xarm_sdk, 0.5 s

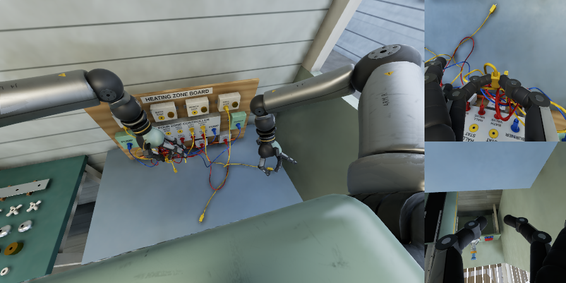R 328 -346 187, -57 -14 -81, 13 -99 8, 25, tips 0 -22 145, 23 102 129, 0 21 146, -23 103 129. L 448 91 285, -21 -22 -95, 0 97 -23, 6, tips 0 13 143, 23 -79 145, 0 -11 146, -23 -77 145. Base. Camera 128 -18 775, 58 -15 -80, -24 -97 0
right.set_servo_cartesian([328.1, -346.0, 186.8, 174.6, 35.5, 4.1])
right.set_gripper_position(169)
right.move_thumb(0.0, -21.8, 144.8)
right.move_index(23.0, 102.4, 129.1)
right.move_middle(0.0, 20.9, 146.3)
right.move_ring(-23.0, 102.6, 129.2)
left.set_servo_cartesian([447.9, 91.3, 285.5, -166.5, -12.0, 177.2])
left.set_gripper_position(42)
left.move_thumb(0.0, 13.1, 143.2)
left.move_index(23.0, -78.6, 144.7)
left.move_middle(0.0, -10.9, 146.0)
left.move_ring(-23.0, -77.1, 145.2)
base.move(0.0, 0.0, 0.0)

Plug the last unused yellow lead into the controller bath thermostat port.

right.set_servo_cartesian([328.2, -347.1, 186.4, 174.6, 35.5, 4.2])
right.set_gripper_position(168)
right.move_thumb(0.0, -22.3, 144.4)
right.move_index(23.0, 102.1, 129.4)
right.move_middle(0.0, 20.7, 146.3)
right.move_ring(-23.0, 102.6, 129.3)
left.set_servo_cartesian([484.3, 62.4, 312.9, -167.3, -0.8, 177.4])
left.set_gripper_position(0)
left.move_thumb(0.0, -22.2, 119.7)
left.move_middle(0.0, 39.4, 100.5)
left.move_ring(-23.0, -77.5, 145.0)
base.move(0.1, 0.0, 0.0)
